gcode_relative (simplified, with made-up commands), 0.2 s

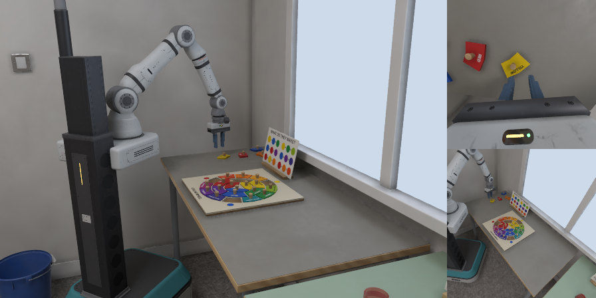R 498 -233 67, -1 1 -100, -87 49 1, 30. Base. Camera -1223 -1162 575, 85 45 -26, 46 -89 -2

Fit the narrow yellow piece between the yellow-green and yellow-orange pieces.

G91 G1 X3.0 Y-16.6 Z-4.9 A0.4 B0.1 C-0.2 S29.7
